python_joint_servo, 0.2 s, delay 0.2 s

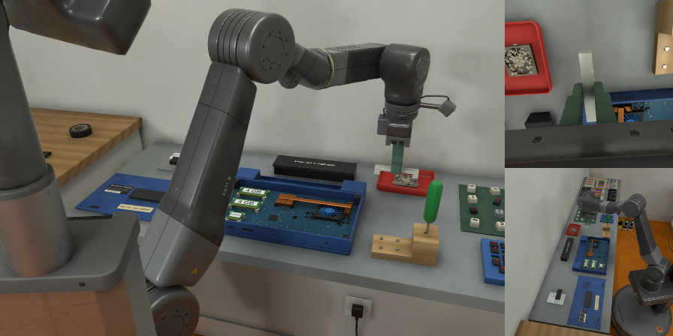R joints 46 41 57 0 81 64, 430 -475 936, 0 -1 -100, -94 33 0, 13. Torso joints 326. Base. Camera -486 -192 1438, 88 3 -47, 0 -100 -5
arm.servo_j([0.798, 0.720, 0.997, -0.006, 1.418, 1.113])
arm.gripper.move(0.013)
torso.move(0.326)
base.move(0.000, 0.000, 0.000)

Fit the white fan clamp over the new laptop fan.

arm.servo_j([0.714, 0.536, 1.305, -0.004, 1.300, 1.197])
arm.gripper.move(0.000)
